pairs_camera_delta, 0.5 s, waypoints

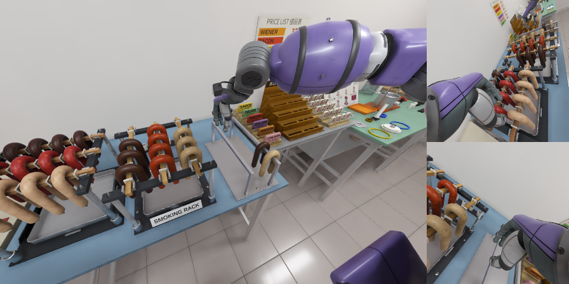R 31 -58 487, 2 79 62, -40 -56 73, 29, tips 14 25 124, 24 69 126, 6 69 125, -10 40 66. L -529 49 242, 0 77 64, -39 59 -70, 30, tips 15 -24 125, 24 -69 125, 6 -69 125, -10 -40 66. Base. Camera 1311, 0 -76 -64

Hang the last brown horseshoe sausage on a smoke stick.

R: position x=+161 y=+39 z=+34 rotation rx=-0.8 ry=-0.2 rz=+0.0 grip=-1 thumb thumb_x=+0 thumb_y=+0 thumb_z=+0 index index_x=+0 index_y=+0 index_z=+0 middle middle_x=+0 middle_y=+0 middle_z=+0 ring ring_x=+0 ring_y=+0 ring_z=+0 | L: position x=+0 y=+0 z=+0 rotation rx=+0.0 ry=-0.1 rz=+0.0 thumb thumb_x=+0 thumb_y=+0 thumb_z=+0 index index_x=+0 index_y=+1 index_z=+0 middle middle_x=+0 middle_y=+0 middle_z=+0 ring ring_x=+0 ring_y=+0 ring_z=+0 | base forward=+0 left=+0 turn_left=+0.0
